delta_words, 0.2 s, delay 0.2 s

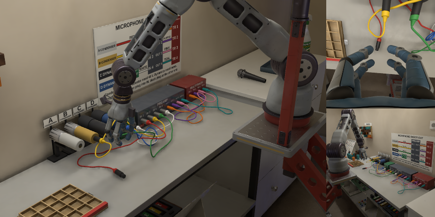R -155 713 1336, -10 99 6, 52 0 86, 29, tips 19 -23 147, 18 23 147, -18 23 146, -18 -23 147. Base. Camera 866, 0 41 91, 100 0 0

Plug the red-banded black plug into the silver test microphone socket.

R left 3 down 53 near 14 tipnear 1 cw 16 tipright 1 open 1t500499500i500500500m500501500r500500500 B500500500
